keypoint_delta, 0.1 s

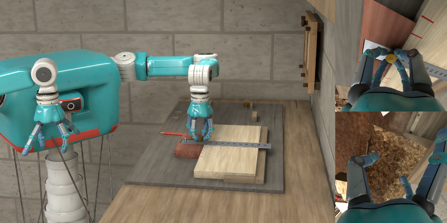R -338 503 1373, 1 100 0, 81 -1 -59, 70, tips 0 -42 123, 96 0 108, 0 42 123, -96 0 109. L 93 588 1659, -1 100 0, 56 0 83, 23, tips 0 18 123, 19 0 123, 0 -18 124, -18 0 123. Base. Camera 645, -1 29 96, 100 3 0

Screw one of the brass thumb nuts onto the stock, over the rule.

R500500500504500498496500503t500500500i500500501m500500500r500500500 L500500500495501483505501518t500490494i486500492m500514492r514500492 B500500500
